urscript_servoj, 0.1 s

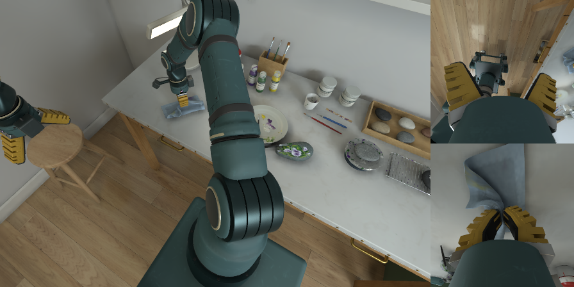R joints 43 50 4 81 -28 45 -72, 484 -529 792, -8 6 -99, 77 -63 -10, 5. L joints -34 46 -3 86 -17 61 42, 538 -90 1046, 0 0 -100, 0 -100 0, 87. Torso joints 110. Camera 45 -58 1492, 26 -44 -86, -86 -51 0
servoj([0.7590, 0.8770, 0.0754, 1.4130, -0.4827, 0.7826, -1.2516]) # right
rq_move(242) # right
servoj([-0.5929, 0.7962, -0.0483, 1.4933, -0.3001, 1.0614, 0.7306]) # left
rq_move(1) # left
set_torso([0.110])

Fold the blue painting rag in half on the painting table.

servoj([0.7631, 0.9312, 0.0835, 1.3207, -0.4723, 0.8383, -1.2747]) # right
rq_move(239) # right
servoj([-0.5926, 0.7977, -0.0482, 1.4912, -0.3000, 1.0624, 0.7302]) # left
